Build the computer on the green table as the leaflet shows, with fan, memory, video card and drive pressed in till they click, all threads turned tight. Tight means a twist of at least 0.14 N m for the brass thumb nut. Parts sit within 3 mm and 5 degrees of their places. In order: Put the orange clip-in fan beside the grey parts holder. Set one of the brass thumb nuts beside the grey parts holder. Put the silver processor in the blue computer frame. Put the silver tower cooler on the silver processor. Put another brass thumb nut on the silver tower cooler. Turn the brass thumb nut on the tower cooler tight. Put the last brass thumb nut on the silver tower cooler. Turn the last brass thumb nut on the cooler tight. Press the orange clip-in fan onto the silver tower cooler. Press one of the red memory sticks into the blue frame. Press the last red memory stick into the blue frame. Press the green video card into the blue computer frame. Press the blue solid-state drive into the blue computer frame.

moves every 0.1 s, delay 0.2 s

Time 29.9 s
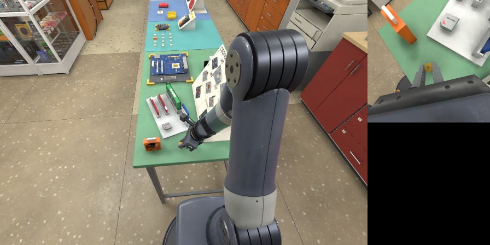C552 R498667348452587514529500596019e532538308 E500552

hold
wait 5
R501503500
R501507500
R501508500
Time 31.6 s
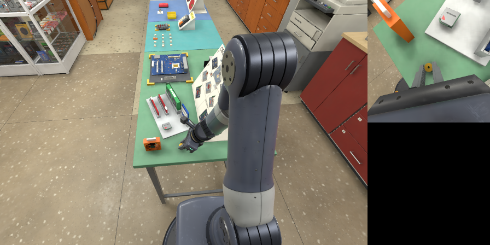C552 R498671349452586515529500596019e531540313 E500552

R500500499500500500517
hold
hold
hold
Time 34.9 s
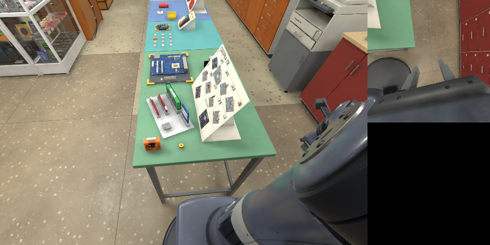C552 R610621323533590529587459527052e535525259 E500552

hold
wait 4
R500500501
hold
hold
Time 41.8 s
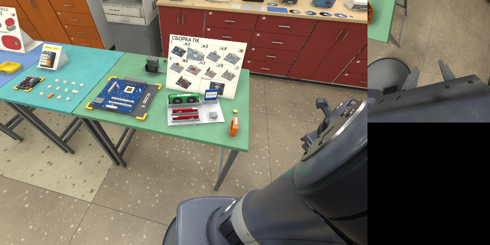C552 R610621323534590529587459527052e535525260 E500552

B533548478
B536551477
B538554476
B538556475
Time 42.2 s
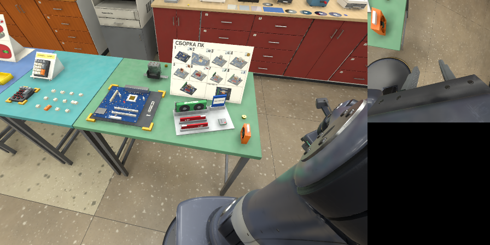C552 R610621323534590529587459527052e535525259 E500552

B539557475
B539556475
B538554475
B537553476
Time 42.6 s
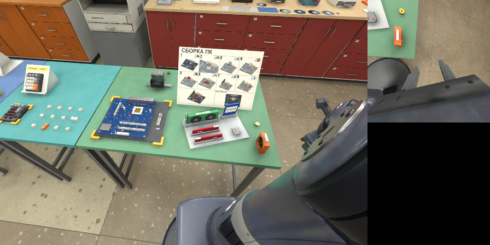C552 R610621323534590529587459527052e535525259 E500552

B534549478
B531545480
B527540482
B523534484
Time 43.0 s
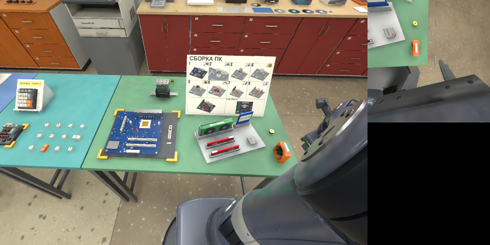C552 R610621323534590529587458527052e536525259 E500552

B520529487
B516523490
B510515493
B505507496
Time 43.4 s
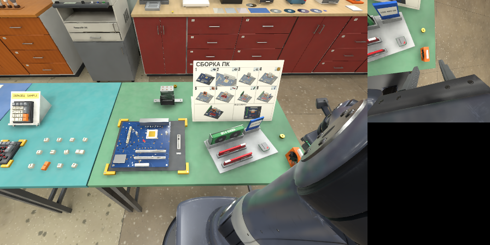C552 R610621323534590529587458527052e536525259 E500552

hold
hold
hold
hold
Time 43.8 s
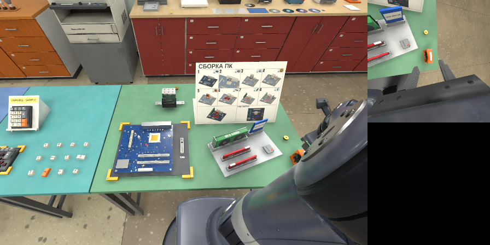C552 R610621323534590529587459527052e535525259 E500552

R497502505499500502500
R494507511498500504500
R490522519495499506500
R486537525493498509500
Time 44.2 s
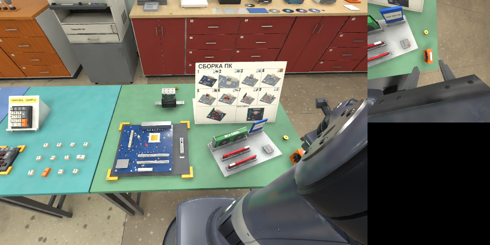C552 R610622324533590528588460527052e536525260 E500552

R485544526491499512500
R485543523489499513500
R486540520488499513500
R487535517489499512500
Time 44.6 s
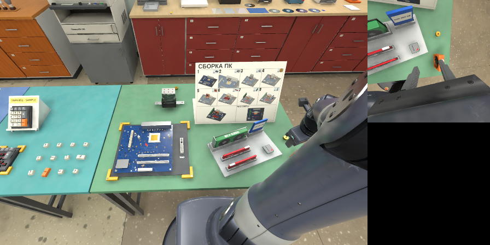C552 R604636334520596519591475532052e549526273 E500552

R490529513491499510500
R494521508495500506500
R497514503498500503500
R499509500
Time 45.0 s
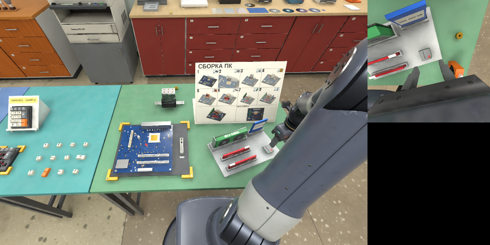C552 R599652341503600502593497535052e561533292 E500552

R500505499
R500502499
R500500500
hold
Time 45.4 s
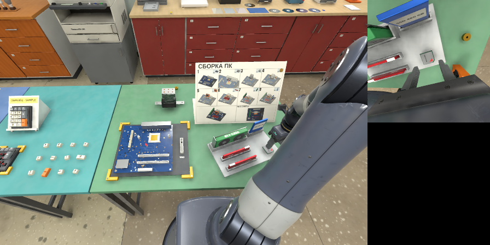C552 R598657342500600500593500535052e564535296 E500552

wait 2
R499509501
R498519503
R498522504500499500500
R498519503
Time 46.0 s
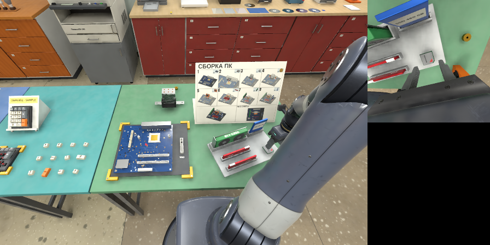C552 R598658342500600500594500535052e565536297 E500552

R499512502
hold
hold
hold
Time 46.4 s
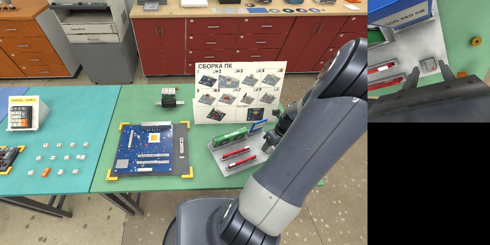C552 R597666344500600500593500536052e568539302 E500552

hold
hold
R499499499
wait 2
R500500499
hold
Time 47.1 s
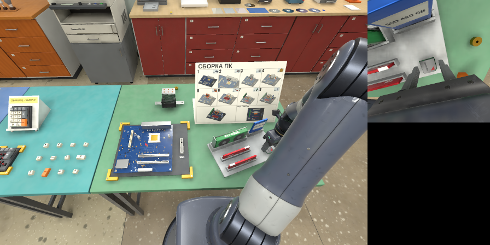C552 R597666344500600500593500536052e568539302 E500552

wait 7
R500503499501500500500
R500506499
R500505499
hold
hold
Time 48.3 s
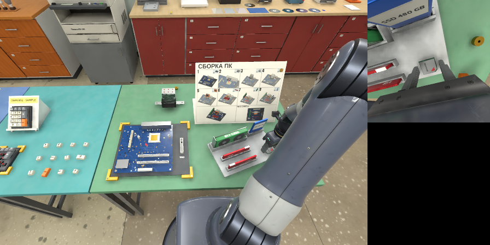C552 R597668343500600501593500536052e568540303 E500552

R500499499501500500496
hold
R500499500500500500496
R499500500500500499496
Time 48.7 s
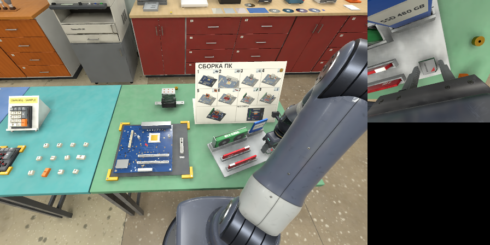C552 R597668343500600502593499536048e569540303 E500552

R499500500500500499496
R500499500500500500496
R500499500500500500496
R500500499500500500496
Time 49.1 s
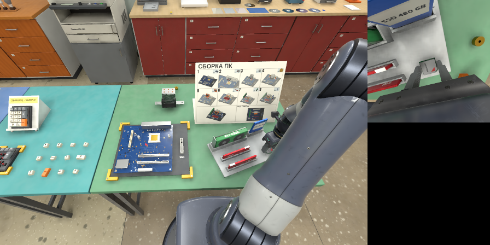C552 R597668343501600502593499536040e568540303 E500552

hold
R500500499500500500496
hold
R500500499500500500505
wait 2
R500491499
R500482499
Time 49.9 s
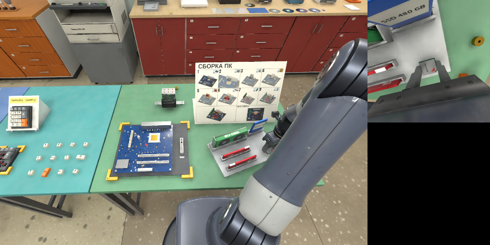C552 R597668343501600502593499536039e568540303 E500552

R500477500
R499476500
R498475500
R497476500500501501500
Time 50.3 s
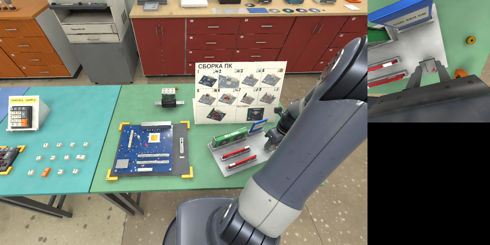C552 R597660343501600502593499536039e566537299 E500552

R495477501501503501500
R491478503502505500500
R483481507504508500500
R474485509506511501500
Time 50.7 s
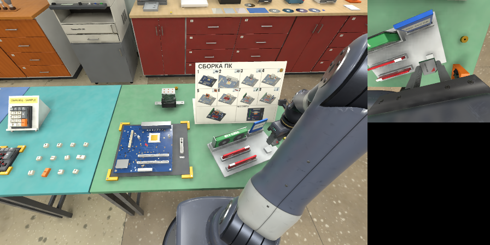C552 R595650344500600503594499533039e561533293 E500552

R468491511507514502500
R466496513508516502500
R465498513508516503500
R465498512508516504500
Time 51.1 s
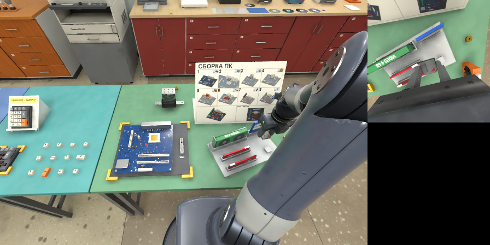C552 R583645348501599512599498515039e554529287 E500552

R465498512508516504500
R465498513508515504500
R464498512507515505500
R463499511506516505500
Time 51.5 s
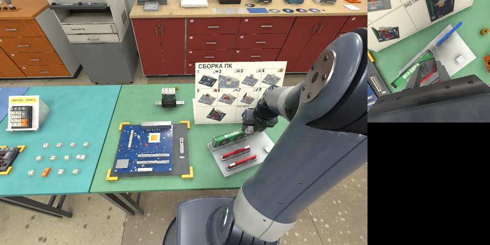C552 R568644354500597524599502490039e548528283 E500552

R462500510506516505500
R461501509505516506500
R460501509503517507500
R459502507502517507500
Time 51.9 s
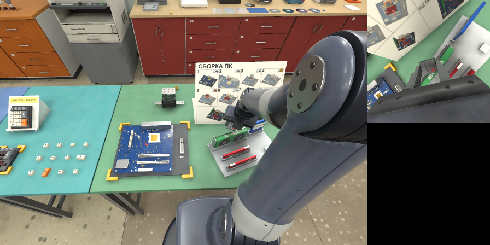C552 R551644359500595533594511467039e543527282 E500552

R458504506501517506500
R458505504499517506500
R457505503498517507500
R456506502497517507500
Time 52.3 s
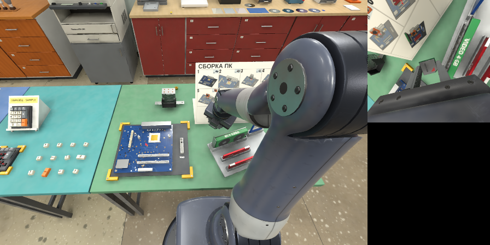C552 R532645362501594535581520444039e538527284 E500552

R456507501496517506500
R457507500495516506500
R458508498494516505500
R458508497493516505500
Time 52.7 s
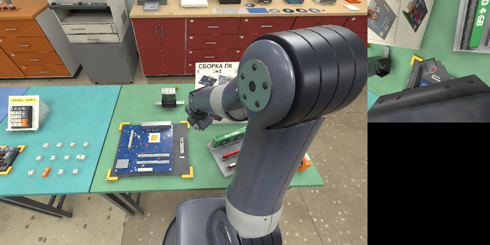C552 R513648363500596530561523425039e531529290 E500552

R458508497492516504500
R459508496492516504500
R458509496492516503500
R458509496492516503500
